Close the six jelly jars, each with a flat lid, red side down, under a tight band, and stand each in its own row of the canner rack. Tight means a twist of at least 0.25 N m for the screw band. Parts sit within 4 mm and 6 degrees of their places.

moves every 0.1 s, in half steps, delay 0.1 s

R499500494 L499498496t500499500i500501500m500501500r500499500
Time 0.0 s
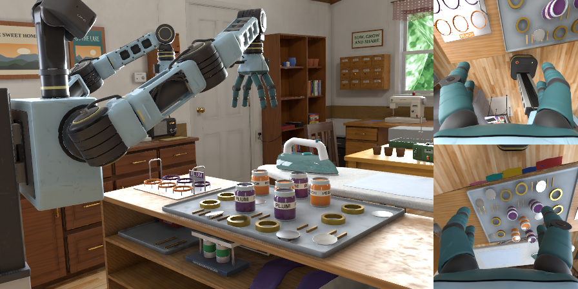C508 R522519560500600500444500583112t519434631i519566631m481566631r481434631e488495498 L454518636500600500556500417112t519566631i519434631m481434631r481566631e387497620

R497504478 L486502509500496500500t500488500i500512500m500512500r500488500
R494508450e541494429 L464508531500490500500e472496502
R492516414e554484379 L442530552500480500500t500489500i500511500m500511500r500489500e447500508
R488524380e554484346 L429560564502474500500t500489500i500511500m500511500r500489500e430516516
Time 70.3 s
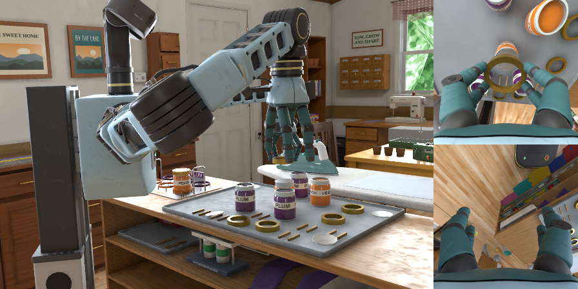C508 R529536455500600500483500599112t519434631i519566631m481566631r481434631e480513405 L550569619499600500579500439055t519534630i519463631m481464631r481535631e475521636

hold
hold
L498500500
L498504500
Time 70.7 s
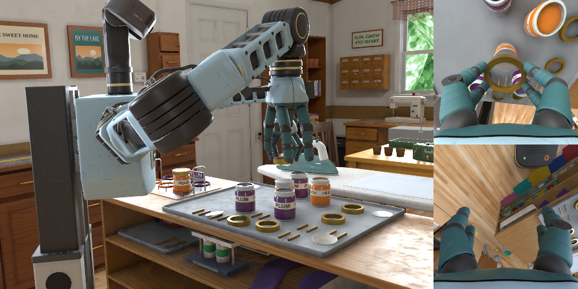C508 R529536455500600500483500599112t519434631i519566631m481566631r481434631e480513405 L551569619500600500579500439055t519534630i519463631m481464631r481535631e476521635

L498530500
L498560500
L498584500
L498588500
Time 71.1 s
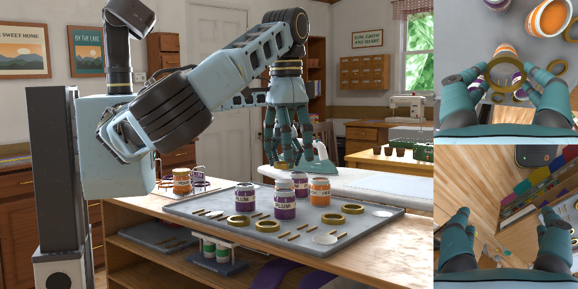C508 R529536455500600500483500599112t519434631i519566631m481566631r481434631e480513405 L551575619500600500580500439055t519534630i519463631m481464631r481535631e476522635

L498572499e500524502
L498548499500502498500e502514501
L498524499500510498500e502504500
L496516501500522498500
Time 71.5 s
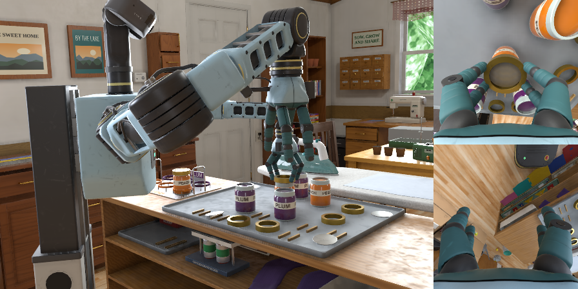C508 R529536455500600500483500599112t519434631i519566631m481566631r481434631e480513405 L551586619500600500579500439055t519534630i519463631m481464631r481535631e476527635

L498506500500544498500
L499506502500568498500
L499506502500596500500
L499506502500620500500
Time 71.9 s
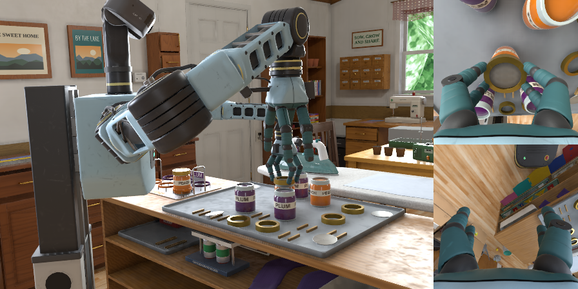C508 R529536455500600500483500599112t519434631i519566631m481566631r481434631e480513405 L551587619500600500560500420055t519534630i519463631m481464631r481535631e476527635

L499506502500636500500e504502499
L500506502500644498500
L500506502500646498500
L500506502500646500500e502500500
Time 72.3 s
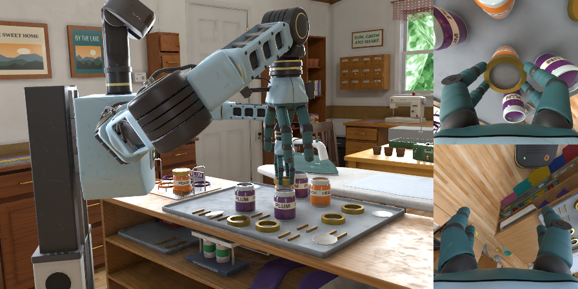C508 R529536455500600500483500599112t519434631i519566631m481566631r481434631e480513406 L550587619500600500489501401055t519534630i519463631m481464631r481535631e476527635

L500506502500644500500
L500506500500644500500
L500506500500644500500
L500506500500646500500e504500499
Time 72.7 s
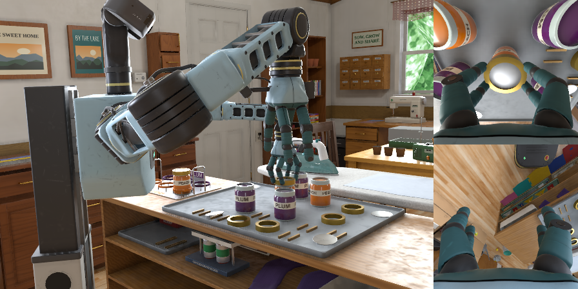C508 R529536455500600500483500599112t519434631i519566631m481566631r481434631e481513406 L550587619501600501420501440055t519534630i519463631m481464631r481535631e476527635

L500506500500646502500
L500506500500646502500t499473493i501544483
L500506500500646502500
L500506498500646500500e502502500
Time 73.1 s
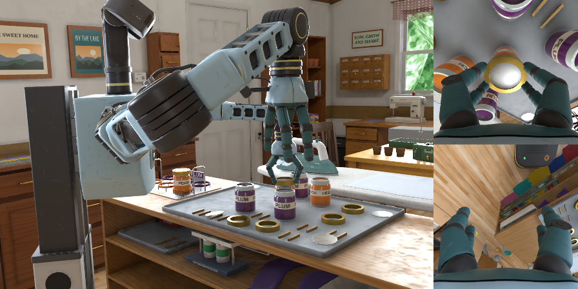C508 R529536455500600500483500599112t519434631i519566631m481566631r481434631e481513406 L551587619500600501402500518055t519534630i519463631m481464631r481535631e476528635

L498506499500646500500
L498506499500644500500
L498506499500644502500
L498506499500644502500e505500497
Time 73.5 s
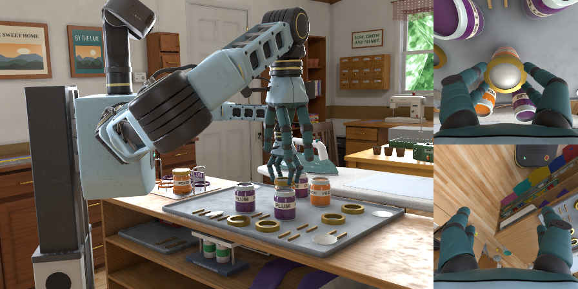C508 R529536455500600500483500599112t519434631i519566631m481566631r481434631e480513406 L551587619501600500447501585055t519534630i519463631m481464631r481535631e475528636

L498506499502646501500
L498506499502646500500
L498506499502646500500
L496506501502646501500e505504497
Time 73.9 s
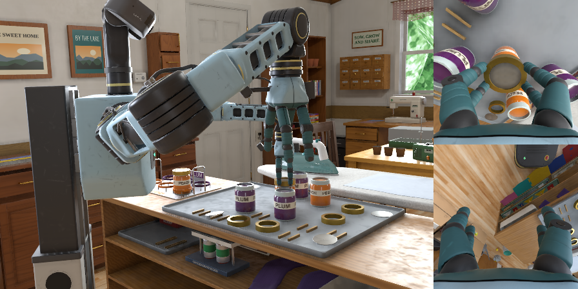C508 R529536455500600500483500599112t519434631i519566631m481566631r481434631e480513406 L551587619501600500526500597055t519534630i519463631m481464631r481535631e476528636

L496506501502646501500
L496506501502642501500
L496506501500630500500e502498500
L496506501500610500500
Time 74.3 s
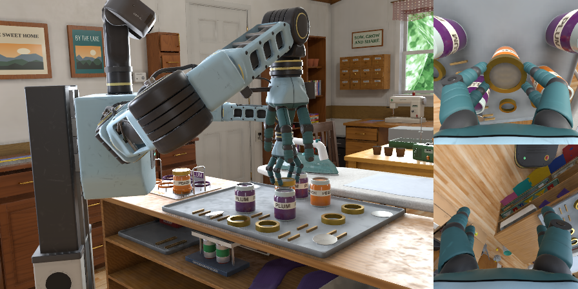C508 R529536455500600500483500599112t519434631i519566631m481566631r481434631e480513405 L551588618500600500588500547055t519535630i519463631m481464631r481535631e476528635

L497506503502574500500
L497506503502540500500
hold
hold
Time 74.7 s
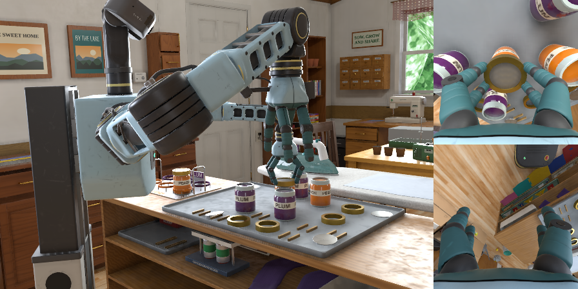C508 R529536455500600500483500599112t519434631i519566631m481566631r481434631e480513406 L551588618500600500600500508055t519534630i519463631m481464631r481535631e476528635

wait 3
L499502502t500486498i500523495m500523495r500478495
L498500500t500499500i500501500m500501500r500501500
Lt500502500i500498500m500498500r500502500
L498500500500498500500t500504500i500496500m500496500r500504500
L498500500500492500500t500507500i500494500m500494500r500506500
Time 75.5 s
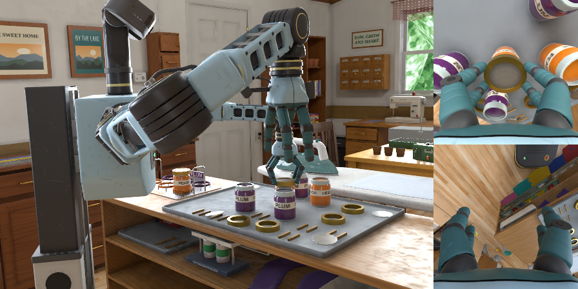C508 R529536455500600500483500599112t519434631i519566631m481566631r481434631e481513406 L551588618500600500600500507059t519536630i519461631m481462631r481537631e476528635

L498498500500482500500t499507500i500494500m500494500r500506500
L498498500500460498500t499504500i500498500m500497500r500504500
L498498500500436498500
L498498500500404498500m500501500
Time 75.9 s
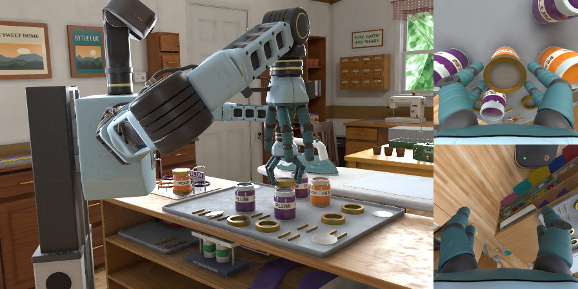C508 R529536455500600500483500599112t519434631i519566631m481566631r481434631e480513406 L551588618500600500599500516071t519543630i519456631m481457631r481542631e476528635

L498498500500382500500e505498497
L498498500500368500500
L498498500500362500500
L498498499500360500500e503500497
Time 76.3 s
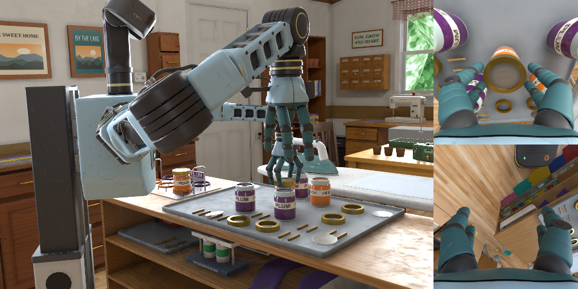C508 R529536455500600500483500599112t519434631i519566631m481566631r481434631e480513405 L551588619500600500572500569070t518543630i519457631m481457631r481543631e476528635

L498500499500360500500
L498500499500360500500
L498500500500360498500e504496499
L498498500500360498500
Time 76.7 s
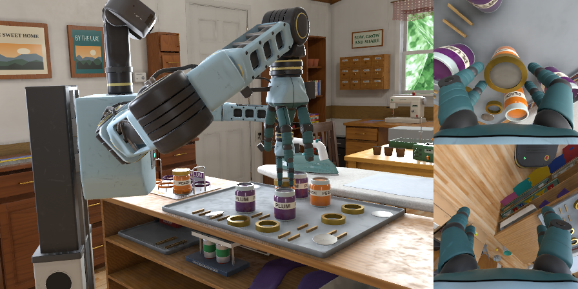C508 R529536455500600500483500599112t519434631i519566631m481566631r481434631e480513405 L551588618500600501500499600070t518543630i519457631m481457631r481543631e476528635

L496498501498360499500
L496498501498358500500
L496500501498358500500e504498499
L498500500500360500500
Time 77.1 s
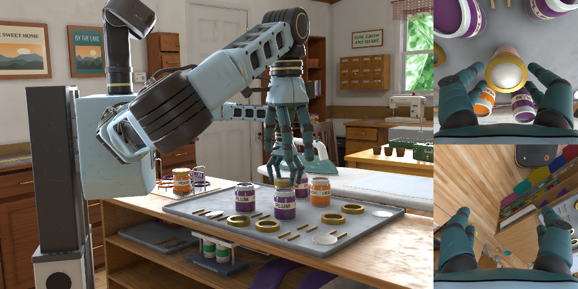C508 R529536455500600500483500599112t519434631i519566631m481566631r481434631e480513405 L551588618500600500428500569070t518543630i519457631m481457631r481543631e476528635

L498500500500362500500
L498500500500374500500
L498498500500392498500
L498498500500428498500
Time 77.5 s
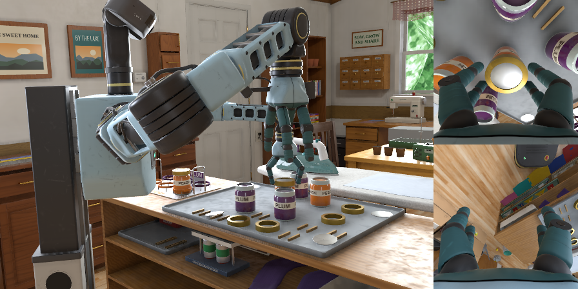C508 R529536455500600500483500599112t519434631i519566631m481566631r481434631e480513405 L551588618500600500400500498070t518543630i519457631m481457631r481543631e476528635

hold
hold
L498500499500498500500
hold
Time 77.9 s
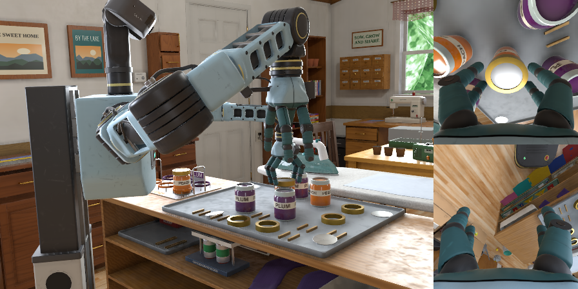C508 R529536455500600500483500599112t519434631i519566631m481566631r481434631e480513405 L551588619500600500406500467070t518543630i519457631m481457631r481543631e476528635

hold
L496496501t500494500i500506500m500505500r500494500
hold
Lt500494500m500505500
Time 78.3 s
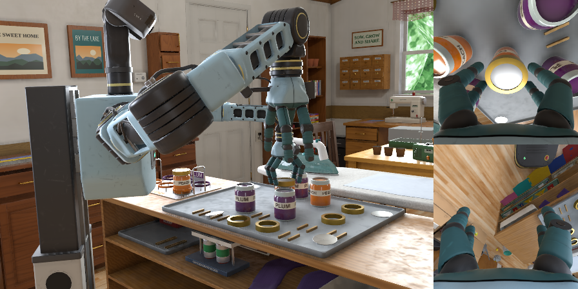C508 R529536455500600500483500599112t519434631i519566631m481566631r481434631e480513405 L551588618500600500406500467068t518542630i519458631m481458631r481542631e476528635

L498498499t500499500i500505500m500505500r500499500
Li500501500m500505500
Lt500494500i500509500m500508500r500491500
L498500500t500482497i500525495m500524495r500473495
L498502499500504500500t500471493i500540487m500539487r500458487
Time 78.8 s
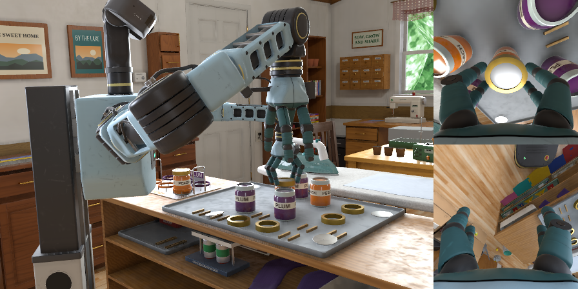C508 R529536455500600500483500599112t519434631i519566631m481566631r481434631e480513405 L551588618500600500406500467059t518538631i519463631m481463631r481538631e476528636

L498508500500526500500t500470492i500542484m500543484r500456484
L498512500500554500500e505502497
L498518500500586500500i500542485e505502497
L498522500500606500500e505504497
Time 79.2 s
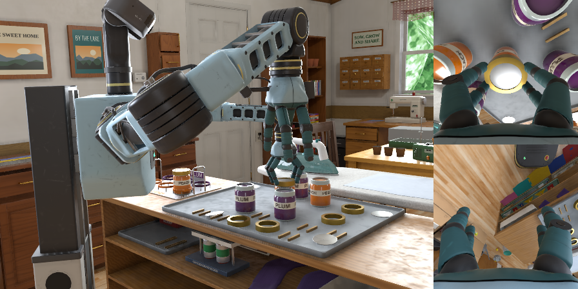C508 R529536455500600500483500599112t519434631i519566631m481566631r481434631e480513406 L551588618501600500401501483054t519535630i519465631m481464631r481536631e476528635

L498522500500618500500e504504499
L498522500500622502500
L498522500500624502500
L498522500500624502500
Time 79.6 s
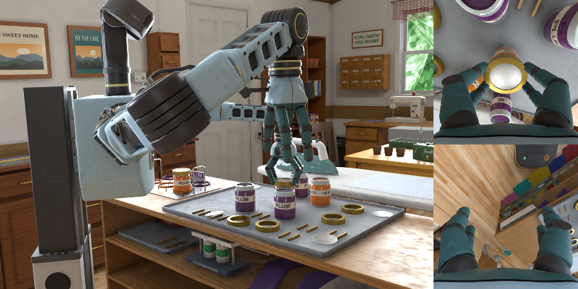C508 R528536455500600500484500599112t519434631i519566631m481566631r481434631e481514406 L551588618501600500412501547054t519535630i519465631m481464631r481536631e476528635

L498522500500622502500
L498522500500622502500e505508497
L498522500500622502500e505506497
L498522500500622502500e503504497
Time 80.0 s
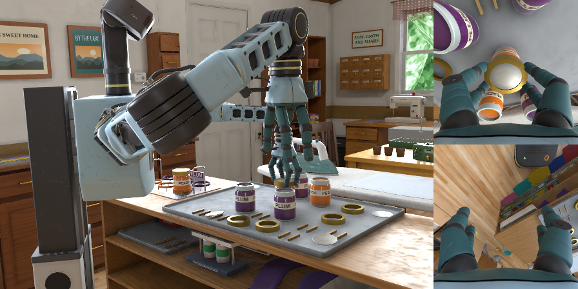C508 R528536455500600500483500599112t519434631i519566631m481566631r481434631e481514406 L551588618501600500462500593054t519535630i519465631m481465631r481536631e476529635

L498522500500616502500e503506497
L498522500500608502500e502502500
L498522500500600502500
L498522500502594501500
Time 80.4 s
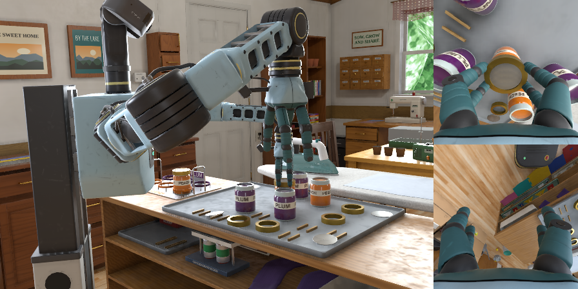C508 R528536455500600500483500599112t519434631i519566631m481566631r481434631e480513405 L551589618501600499526500597054t519535630i519465631m481465631r481536631e476528635

L498522500502590501500
L498522500500588500500
L498522500500588502500
L498522500500590502500
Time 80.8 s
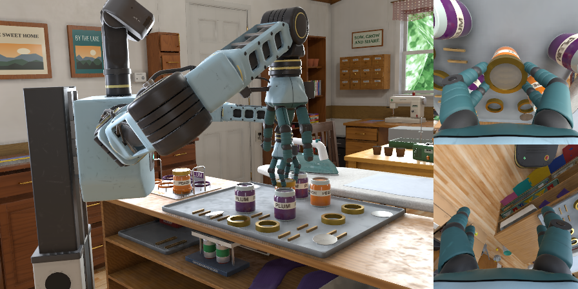C508 R528536455500600500483500599112t519434631i519566631m481566631r481434631e481514406 L551589618500600499570500572054t519535630i519465631m481465631r481536631e476528635

L497522503502590501500
L497522505502588500500e500504500
L499502504500486500500
hold
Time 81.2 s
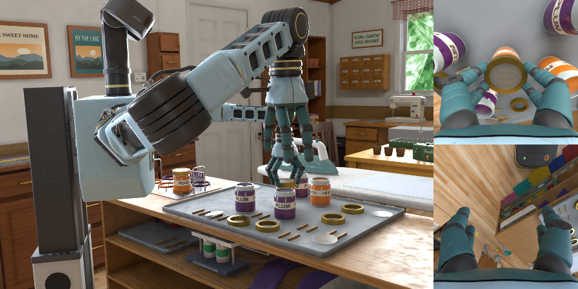C508 R528536455500600500484500599112t519434631i519566631m481566631r481434631e481514406 L551589617500600500595500532054t520535630i519464631m481465631r481536631e477529635

hold
hold
hold
L497468503500494500500
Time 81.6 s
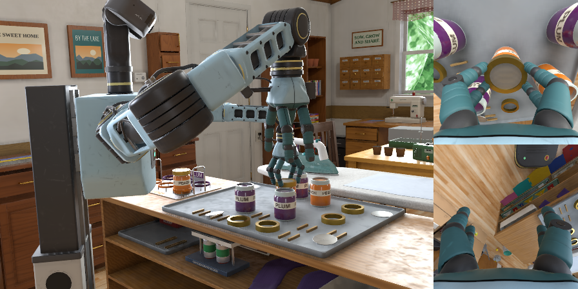C508 R529536455500600500483500599112t519434631i519566631m481566631r481434631e480513405 L551588618500600500585500552054t519535630i519465631m481465631r481536631e477529635

L495430505500486500500
L484384512500470500500
L464358523500458500500
L432362543500448500500
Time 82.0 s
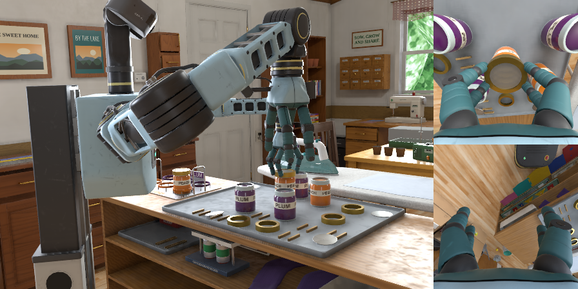C508 R529536455500600500483500599112t519434631i519566631m481566631r481434631e480513405 L550577619500600499580501560054t519535630i519464631m481465631r481536631e476526636

L404384565500444500500e419466550
L382418583500442500500e396482557
L368446594500444502500e381494554
L361470598499444502500e369504547
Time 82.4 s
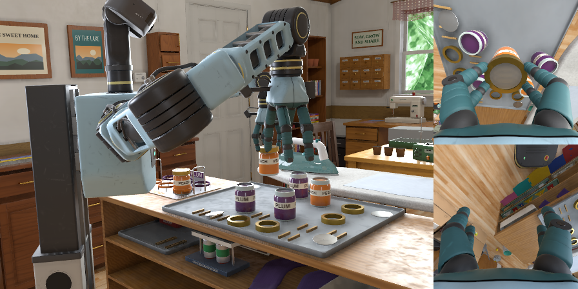C508 R529536455500600500483500599112t519434631i519566631m481566631r481434631e480513405 L536559630501600500557500582054t519535630i519464631m481465631r481536631e464520643

L359482599499444502500
L358492597499442502500
L358496597500442502500
L357498599500442502500
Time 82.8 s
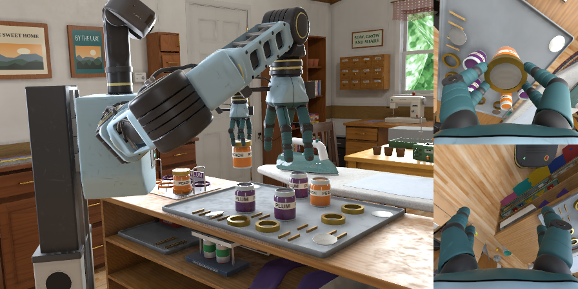C508 R529536455500600500483500599112t519434631i519566631m481566631r481434631e480513405 L513557646501600499528500596054t519535630i519464631m481465631r481536631e441522651

L357496599500444502500
L357496599500444502500
L356496597500444502500
L356498597500442502500
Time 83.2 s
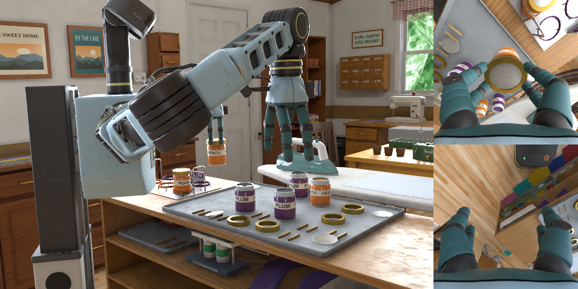C508 R529536456500600500483500599112t519434631i519566631m481566631r481434631e480513405 L490557663502600499497501600054t519535630i519464631m481465631r481536631e421526650

L356498597499442502500e411504471
Re500498500 L356498597499442502500e419482468
L356498597501442504500e426458464
L356496597503442503500e437442466
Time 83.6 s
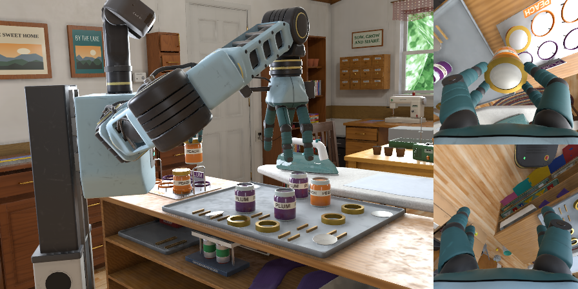C508 R529536456500600500483500599112t519434631i519566631m481566631r481434631e480513405 L468557679501600498465502594054t519535630i519464631m481465631r481536631e405528646

L360494596503444503500e452440468
L372492587502450501500e468456477
L392492573502458501500
L429494547502472501500
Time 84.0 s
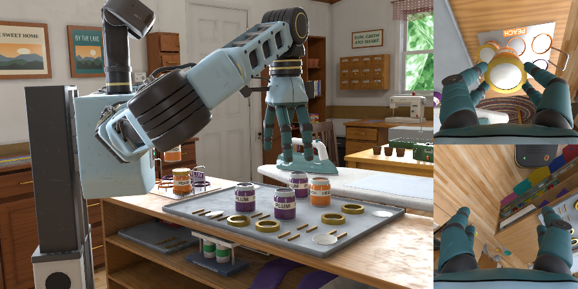C508 R529536456500600500483500599112t519434631i519566631m481566631r481434631e480513406 L446557695501600499438502579054t519535630i519464631m481465631r481536631e396519641

L462496523
hold
hold
L497494497
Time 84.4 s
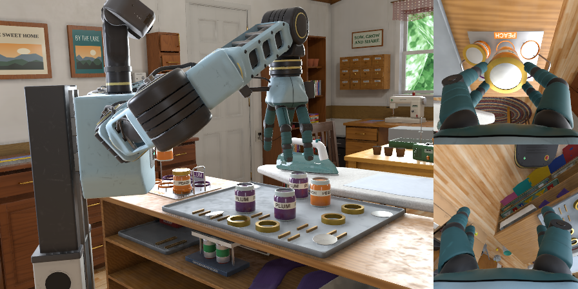C508 R529536456500600500483500599112t519434631i519566631m481566631r481434631e481513406 L439557700500600499431501573054t519535630i519464631m481465631r481536631e395518640

hold
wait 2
L499494494
L501494494
hold
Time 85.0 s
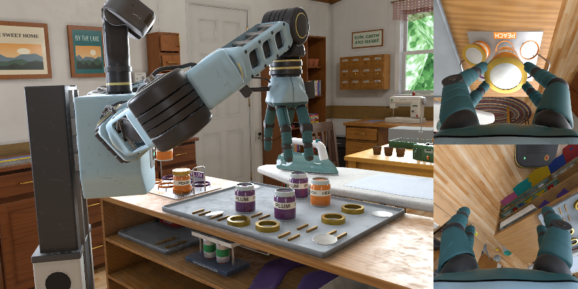C508 R529536456500600500483500599112t519434631i519566631m481566631r481434631e481513406 L439557700500600499431500573054t519535630i519464631m481465631r481536631e395518640

hold
hold
L500522498
L501552498
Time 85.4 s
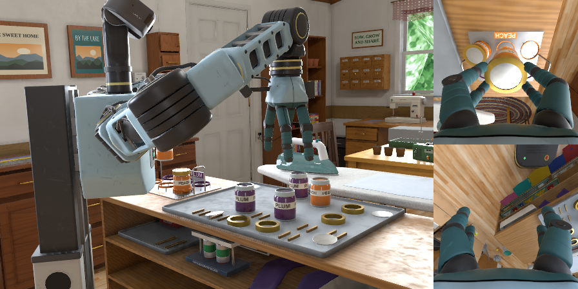C508 R529536456500600500483500599112t519434631i519566631m481566631r481434631e481513406 L440557700500600499431500573054t519535630i519464631m481465631r481536631e395518640

L501584498502500500500
L501598496
L499598496
L499588496
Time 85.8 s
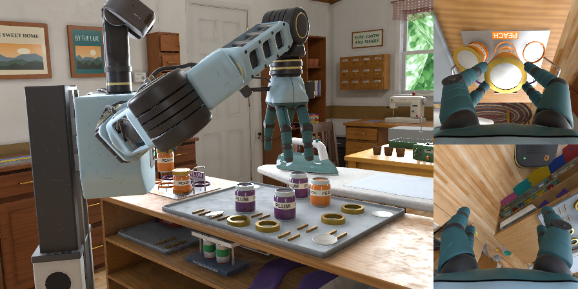C508 R529536456500600500483500599112t519434631i519566631m481566631r481434631e481513406 L440571700500600500431500573054t519535630i519464631m481465631r481536631e394520639

L497566497
L499544496
L499532496
L499528496
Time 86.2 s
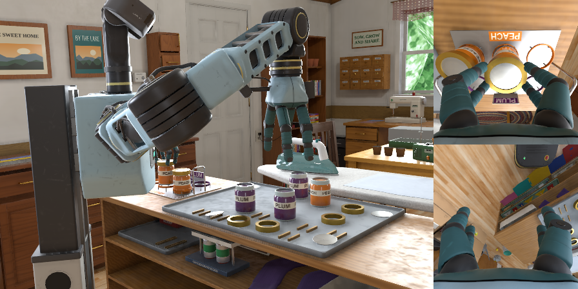C508 R529536456500600500483500599112t519434631i519566631m481566631r481434631e481513406 L440583700500600500431500573054t519535630i519464631m481465631r481536631e393521639

L497526497
L497524497
L497514497
hold
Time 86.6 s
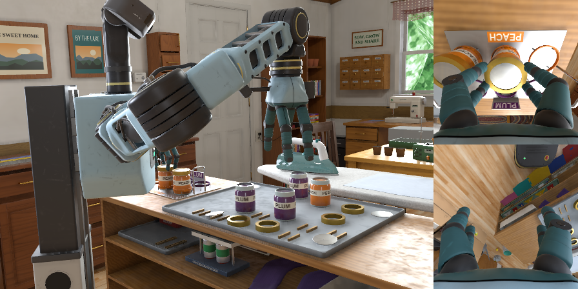C508 R529536456500600500483500599112t519434631i519566631m481566631r481434631e481513406 L440588700500600500431500573054t519535630i519464631m481465631r481536631e394522640

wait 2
L500498498t500486498i500523496m500522496r500478496
Lt500501500i500499500m500501500r500499500
Lt500502500i500498500m500498500r500502500
Lt500504500i500496500m500496500r500504500
hold
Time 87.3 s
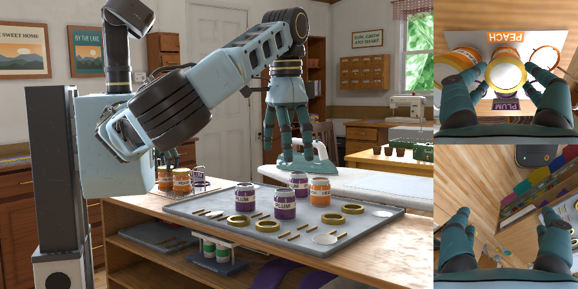C508 R529536456500600500483500599112t519434631i519566631m481566631r481434631e481513406 L440589700500600500431500573059t520537630i519462631m481463631r481538631e394522640

hold
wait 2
L498486499500496500500
L498464499500492500500t499500500
L512442483500480500500t499500501
